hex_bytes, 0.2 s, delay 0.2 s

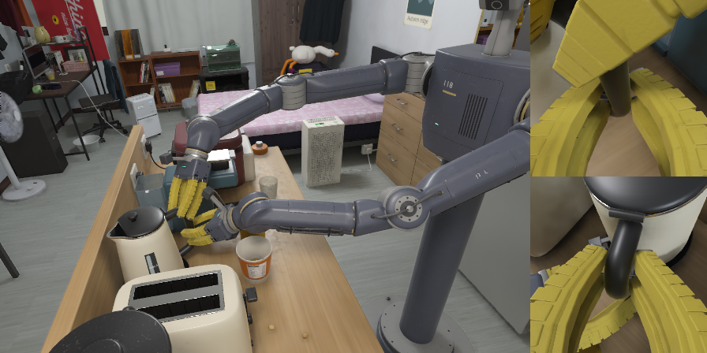R -253 537 705, -27 74 -61, -74 25 63, 21. L -242 611 721, -84 47 28, 31 -2 95, 18. Camera 723, -2 52 86, 100 5 0

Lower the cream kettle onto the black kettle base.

80481A81B800800800F7F7D88138007DE7EB7FDFFE
